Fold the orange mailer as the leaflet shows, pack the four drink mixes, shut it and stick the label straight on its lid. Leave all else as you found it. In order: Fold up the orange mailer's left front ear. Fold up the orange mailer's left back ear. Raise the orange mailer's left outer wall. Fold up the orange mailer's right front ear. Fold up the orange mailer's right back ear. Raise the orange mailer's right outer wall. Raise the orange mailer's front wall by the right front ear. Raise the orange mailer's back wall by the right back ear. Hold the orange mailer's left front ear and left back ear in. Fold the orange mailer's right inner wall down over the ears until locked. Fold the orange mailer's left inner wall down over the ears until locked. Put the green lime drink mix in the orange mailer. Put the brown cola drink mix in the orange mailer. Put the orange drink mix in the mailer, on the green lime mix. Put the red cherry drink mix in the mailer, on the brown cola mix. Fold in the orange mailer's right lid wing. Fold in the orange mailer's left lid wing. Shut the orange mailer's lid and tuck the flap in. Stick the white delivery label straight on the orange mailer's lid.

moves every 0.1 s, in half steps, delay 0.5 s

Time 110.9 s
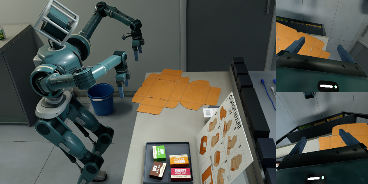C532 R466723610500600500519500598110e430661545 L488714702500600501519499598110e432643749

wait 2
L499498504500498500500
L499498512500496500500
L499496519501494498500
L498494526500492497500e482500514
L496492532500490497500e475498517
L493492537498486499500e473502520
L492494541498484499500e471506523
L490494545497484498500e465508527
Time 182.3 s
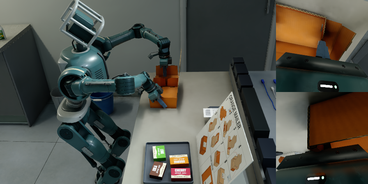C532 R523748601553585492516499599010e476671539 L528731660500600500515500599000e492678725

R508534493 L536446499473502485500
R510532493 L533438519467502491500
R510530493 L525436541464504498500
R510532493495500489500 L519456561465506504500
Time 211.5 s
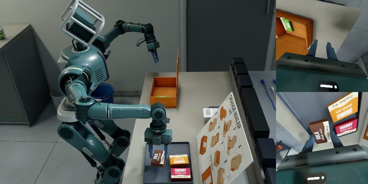C532 R508733489495598480598501478053e435674503 L517718685521594472521524595031e459680757

R508476610500468503500e531474522
R508478610500468503500e535472526
R507480609500468503500e538472530
R506484611502468501500
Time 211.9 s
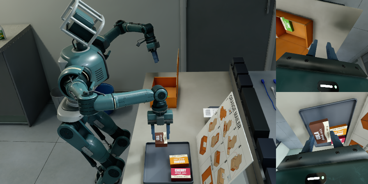C532 R511726512497597478600503502053e439669505 L517718685521594472521524595031e459680757

R504484612502468501500
R506486614502468501500
R507488612502468501500
R507492612502466501500
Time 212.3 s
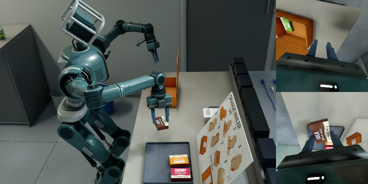C532 R513721535501597477597505525053e446664510 L517718685521594472521524595031e459680757

R506494614503466502500e549482558
R509496613503466502500
R513496614503466500500
R514500612503466500500
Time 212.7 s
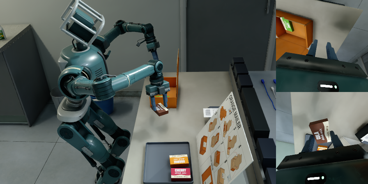C532 R514718559505597478588506547053e455660518 L517718685521594472521524595031e459680757

R517502612503466500500
R520506611503466500500
R524510612503464500500e538506583
R528514610504464498500e534510585
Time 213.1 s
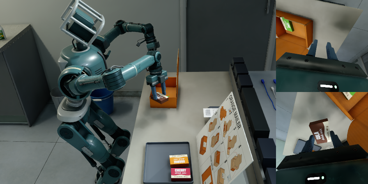C532 R515717583509598482573506568053e465657530 L517718685521594472521524595031e459680757

R535514608504464498500e530518584
R540518604504464498500e528526587
R544522599504464498500e522528585
R543522584504468498500
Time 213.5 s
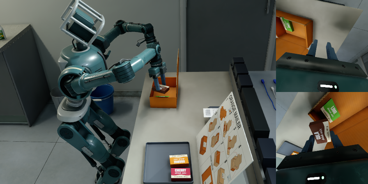C532 R519718607513598486554505584053e475657546 L517718685521594472521524595031e459680757

R537516562502476497500
R522510534502486497500
hold
hold
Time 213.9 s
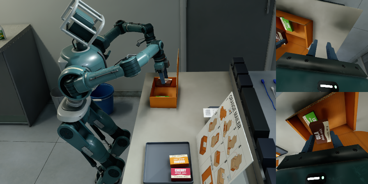C532 R526722630517598492530502595053e482661565 L517718685521594472521524595031e459680757

R501498498
hold
R500502500
R500518500
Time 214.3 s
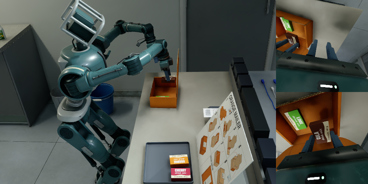C532 R532725641519598497515500599053e484666578 L517718685521594472521524595031e459680757

R501538498
R501560498
R501570498
R502566501
R502556501
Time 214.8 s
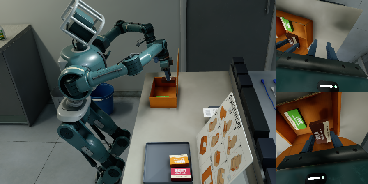C532 R532725641519598497515500599053e484666578 L517718685521594472521524595031e459680757

R500538500
R500522500
R500508500
hold
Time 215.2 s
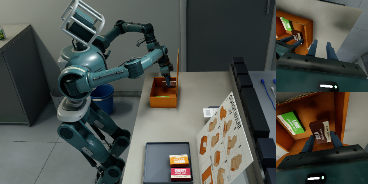C532 R533736641519598497515500599053e485672578 L517718685521594472521524595031e459680757

hold
R501500498500500500518
hold
R500500500
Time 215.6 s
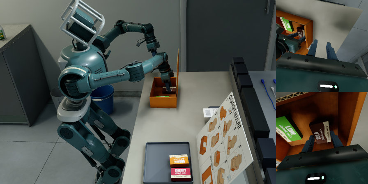C532 R533745641519598497515500599053e486676578 L517718685521594472521524595031e459680757

hold
R497496500
R497474500
R496450499
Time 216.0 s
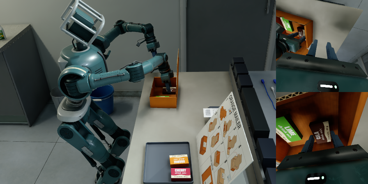C532 R533745641519598497515500599059e486676578 L517718685521594472521524595031e459680757

R494428498
R490420493500502500500
R483434463500510500500
R476458428500518500500
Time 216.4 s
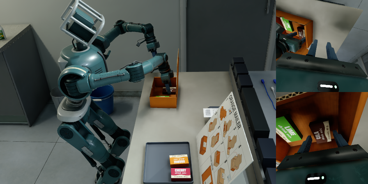C532 R533745641519598497515500599071e486676578 L517718685521594472521524595031e459680757

R475476402500524500500
R474486394500526500500e475474405
R474492389500528500500
R478494387500528500500
